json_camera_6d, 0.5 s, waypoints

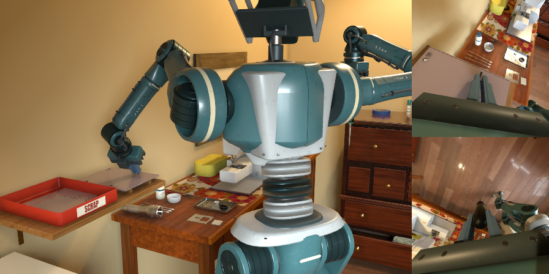R 504 -138 1446, 2 98 21, 21 20 -96, 25. L -243 114 1463, 21 59 78, 96 5 -29, 6. Base. Camera 1382, -2 -98 -21
{"right": {"position": [0.504, -0.138, 1.446], "rotation": [0.977, -0.063, 0.203, 0.212, 0.199, -0.957], "gripper": 0.025}, "left": {"position": [-0.243, 0.114, 1.463], "rotation": [0.207, -0.808, 0.551, 0.956, 0.047, -0.289], "gripper": 0.006}, "base": [0.000, 0.000, 0.000]}

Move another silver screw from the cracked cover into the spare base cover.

{"right": {"position": [0.504, -0.138, 1.446], "rotation": [0.977, -0.063, 0.203, 0.212, 0.199, -0.957], "gripper": 0.000}, "left": {"position": [-0.243, 0.117, 1.464], "rotation": [0.206, -0.808, 0.551, 0.956, 0.047, -0.289], "gripper": 0.000}, "base": [0.000, 0.000, 0.000]}
